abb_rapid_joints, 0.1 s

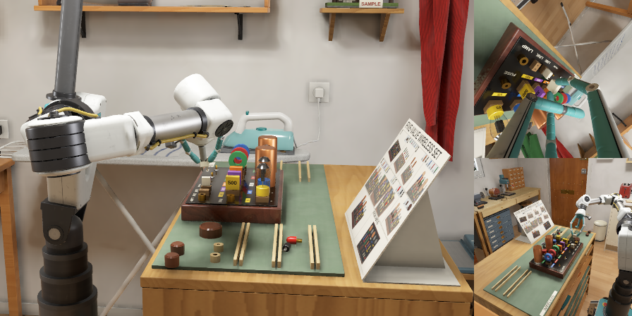R joints 122 70 -106 125 -44 55 122, 396 -42 155, -5 75 -66, -16 65 75, 44, tips 0 54 154, 16 3 202, -15 2 202. Torso joints 240. Base. Camera 610 -1575 527, -8 97 -23, 100 9 1
MoveAbsJ [122.0,70.0,-106.3,124.7,-44.4,55.4,121.8], vmax, fine, tool0;
g_MoveTo 43.9;
Set_thumb [0.0,53.5,153.9];
Set_index [16.2,3.0,202.2];
Set_middle [-14.9,1.8,201.6];
Set_torso [239.6];
Set_base [0.0,0.0,0.0];

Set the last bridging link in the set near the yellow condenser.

MoveAbsJ [118.7,70.9,-109.2,126.1,-47.4,51.7,126.5], vmax, fine, tool0;
g_MoveTo 28.9;
Set_thumb [0.0,53.2,154.0];
Set_index [-7.6,0.3,194.8];
Set_middle [8.2,-1.2,194.5];
Set_base [0.0,0.1,0.0];
